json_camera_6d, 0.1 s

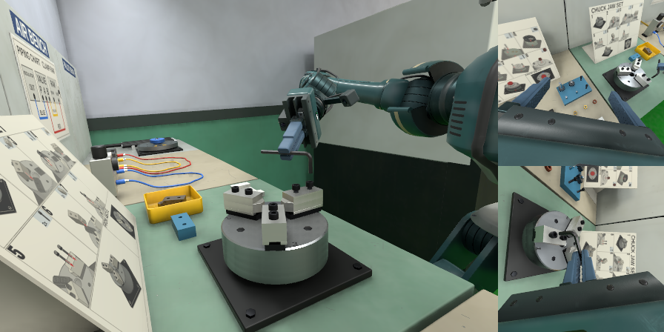R 66 -27 452, -43 68 -60, -32 -73 -60, 5. L 216 -84 55, -76 61 24, 21 -11 97, 110. Base. Camera 263, -6 -97 -24
{"right": {"position": [0.066, -0.027, 0.452], "rotation": [0.848, 0.068, -0.526, -0.317, -0.732, -0.604], "gripper": 0.005}, "left": {"position": [0.216, -0.084, 0.055], "rotation": [-0.620, -0.783, 0.043, 0.211, -0.114, 0.971], "gripper": 0.110}, "base": [0.000, 0.000, 0.000]}

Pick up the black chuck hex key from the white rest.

{"right": {"position": [0.065, -0.025, 0.453], "rotation": [0.846, 0.066, -0.529, -0.320, -0.732, -0.602], "gripper": 0.000}, "left": {"position": [0.216, -0.084, 0.055], "rotation": [-0.620, -0.783, 0.043, 0.211, -0.114, 0.971], "gripper": 0.110}, "base": [0.000, 0.000, 0.000]}
